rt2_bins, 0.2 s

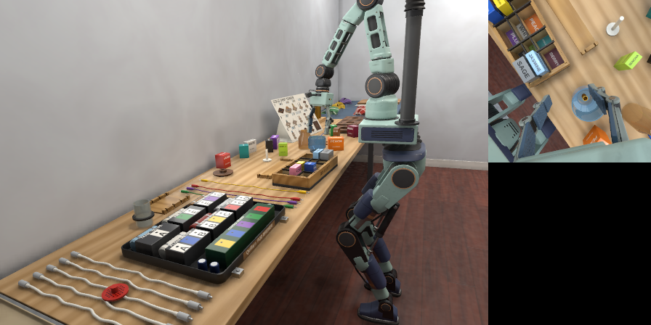R 315 0 911, 7 18 -98, 93 -36 1, 88. Base. Camera -113 1588 1235, 46 -85 -28, -89 -46 -7

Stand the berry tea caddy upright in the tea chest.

0 125 74 128 124 130 119 93 128 128 128
